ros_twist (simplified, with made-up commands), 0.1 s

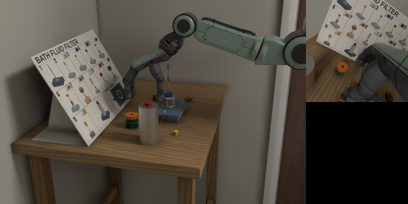R 707 128 96, -1 12 -99, 100 6 0, 83, tips 20 7 149, 27 109 150, 5 108 150, -16 109 145. Base. Camera 223 1148 522, 38 -85 -37, -92 -40 -2

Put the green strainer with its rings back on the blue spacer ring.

twist: {linear: {x: 0.047, y: 0.090, z: -0.021}, angular: {x: -0.21, y: 0.01, z: 0.00}}
gripper: {position: 0.065}
thumb: {thumb_x: 0.000, thumb_y: 0.035, thumb_z: -0.001}
index: {index_x: 0.000, index_y: -0.034, index_z: -0.003}
middle: {middle_x: 0.000, middle_y: -0.032, middle_z: -0.001}
ring: {ring_x: 0.000, ring_y: -0.035, ring_z: 0.000}
cmd_vel: {linear: {x: 0.000, y: 0.000}, angular: {z: 0.00}}
